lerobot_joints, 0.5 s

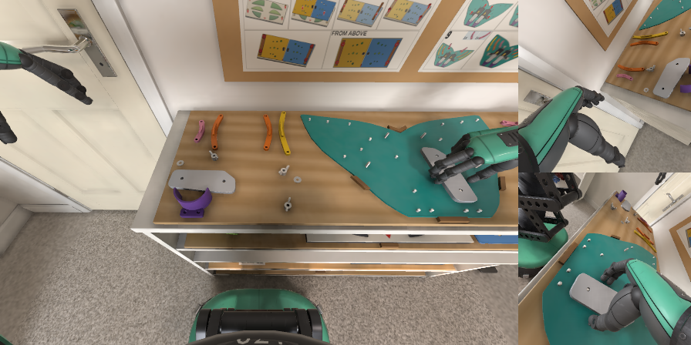R joints 53 92 -50 89 130 -81 -96, 410 -448 31, 4 2 -100, 5 100 2, 65, tips 15 5 124, 24 84 125, 7 85 126, -10 40 62, -22 40 55. L joints 26 61 24 121 86 -100 -6, 428 348 191, 0 0 -100, -85 53 0, 96, tips 15 12 123, 21 -106 124, 4 -106 125, -13 -107 122, -28 -104 102. Torso joints 179. Base. Head 0 43. Camera 170 0 392, 58 0 -82, 0 -100 0
{"right_j1.pos": 52.5, "right_j2.pos": 92.3, "right_j3.pos": -49.6, "right_j4.pos": 89.5, "right_j5.pos": 130.4, "right_j6.pos": -81.1, "right_j7.pos": -96.5, "right_grip.pos": 67, "right_thumb_x.pos": 15.2, "right_thumb_y.pos": 4.8, "right_thumb_z.pos": 124.3, "right_index_x.pos": 23.9, "right_index_y.pos": 84.3, "right_index_z.pos": 125.3, "right_middle_x.pos": 6.9, "right_middle_y.pos": 84.7, "right_middle_z.pos": 125.6, "right_ring_x.pos": -9.6, "right_ring_y.pos": 40.3, "right_ring_z.pos": 61.8, "right_little_x.pos": -21.9, "right_little_y.pos": 39.8, "right_little_z.pos": 55.2, "left_j1.pos": 25.6, "left_j2.pos": 61.5, "left_j3.pos": 24.2, "left_j4.pos": 121.0, "left_j5.pos": 85.6, "left_j6.pos": -99.5, "left_j7.pos": -5.6, "left_grip.pos": 100, "left_thumb_x.pos": 15.1, "left_thumb_y.pos": 12.0, "left_thumb_z.pos": 123.1, "left_index_x.pos": 21.1, "left_index_y.pos": -105.7, "left_index_z.pos": 124.2, "left_middle_x.pos": 4.0, "left_middle_y.pos": -106.2, "left_middle_z.pos": 125.3, "left_ring_x.pos": -12.5, "left_ring_y.pos": -106.9, "left_ring_z.pos": 121.5, "left_little_x.pos": -28.1, "left_little_y.pos": -104.4, "left_little_z.pos": 102.2, "t1.pos": 179.2, "forward.pos": 0.0, "left.pos": 0.0, "turn_left.pos": 0.0, "pan.pos": 0.0, "tilt.pos": 42.9}

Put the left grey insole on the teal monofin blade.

{"right_j1.pos": 57.3, "right_j2.pos": 89.0, "right_j3.pos": -43.2, "right_j4.pos": 90.6, "right_j5.pos": 127.2, "right_j6.pos": -87.6, "right_j7.pos": -86.7, "right_grip.pos": 70, "right_thumb_x.pos": 15.2, "right_thumb_y.pos": 5.6, "right_thumb_z.pos": 124.3, "right_index_x.pos": 23.9, "right_index_y.pos": 88.3, "right_index_z.pos": 125.3, "right_middle_x.pos": 6.0, "right_middle_y.pos": 88.7, "right_middle_z.pos": 125.6, "right_ring_x.pos": -9.6, "right_ring_y.pos": 40.2, "right_ring_z.pos": 65.6, "right_little_x.pos": -21.1, "right_little_y.pos": 39.1, "right_little_z.pos": 58.7, "left_j1.pos": 25.7, "left_j2.pos": 61.5, "left_j3.pos": 24.1, "left_j4.pos": 120.9, "left_j5.pos": 85.6, "left_j6.pos": -99.5, "left_j7.pos": -5.7, "left_grip.pos": 100, "left_thumb_x.pos": 15.1, "left_thumb_y.pos": 12.0, "left_thumb_z.pos": 123.1, "left_index_x.pos": 21.1, "left_index_y.pos": -105.7, "left_index_z.pos": 124.2, "left_middle_x.pos": 4.0, "left_middle_y.pos": -106.2, "left_middle_z.pos": 125.3, "left_ring_x.pos": -12.5, "left_ring_y.pos": -106.9, "left_ring_z.pos": 121.5, "left_little_x.pos": -28.1, "left_little_y.pos": -104.4, "left_little_z.pos": 102.2, "t1.pos": 179.2, "forward.pos": 0.0, "left.pos": 0.0, "turn_left.pos": 0.0, "pan.pos": 0.0, "tilt.pos": 42.7}
